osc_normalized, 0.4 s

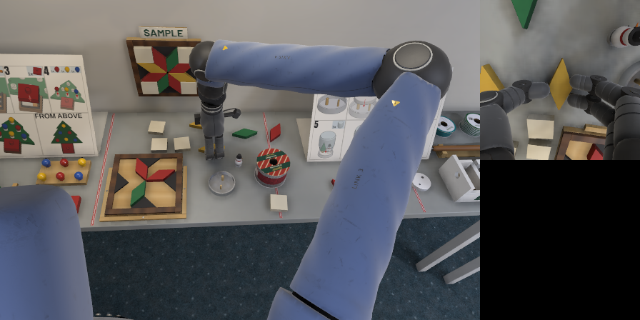R 722 27 13, 0 0 -100, -91 -42 0, 26, tips 0 -26 158, 15 23 160, -15 22 160. Base. Camera 78 -155 859, 59 8 -80, 23 -97 7

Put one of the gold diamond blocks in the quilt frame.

[0.000, 0.001, 0.047, 0.000, 0.000, 0.000, 0.85, 0.000, 0.000, 0.000, 0.000, 0.000, 0.000, 0.000, 0.000, 0.000, 0.000, 0.000, 0.000]
